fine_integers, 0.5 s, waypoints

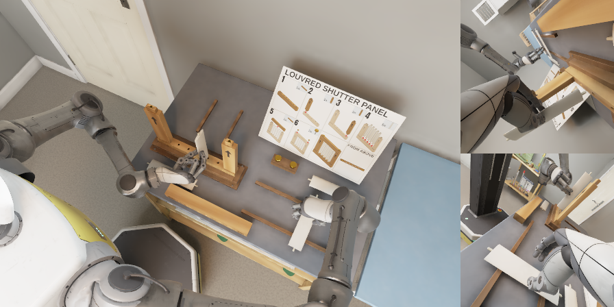R 565 -447 57, 0 0 -100, -18 98 0, 42, tips 14 21 134, 25 79 135, 7 80 135, -11 44 72. L 487 -54 181, 100 8 -1, -8 100 -1, 2, tips 17 -39 134, 25 -57 136, 7 -57 135, -11 -46 60. Base. Camera 235 -406 1100, 31 27 -91, 62 -78 -2
56460,-44656,5672,-2895,31275,64,4189,1384,2148,13357,2528,7947,13513,673,7967,13505,-1094,4354,7181,48701,-5353,18121,-689,15818,529,207,1663,-3872,13380,2500,-5667,13580,714,-5731,13452,-1117,-4632,6026,0,0,0

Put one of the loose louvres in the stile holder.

56458,-44668,5679,-2894,31274,60,4163,1377,2160,13421,2529,7864,13516,675,7880,13482,-1094,4356,7120,48573,-5193,18017,-637,15791,536,0,1962,-5382,12908,2346,-4929,13238,637,-5056,13113,-1114,-4197,6247,21,33,0
